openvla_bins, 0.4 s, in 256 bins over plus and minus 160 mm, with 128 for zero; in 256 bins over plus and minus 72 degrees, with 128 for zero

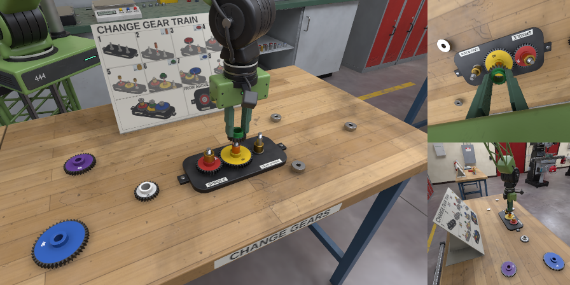R 53 -20 577, 2 79 61, -92 25 -29, 27. Base. Camera 1279, -2 -79 -61

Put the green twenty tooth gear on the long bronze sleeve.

127 134 133 128 128 128 0 128 128 128
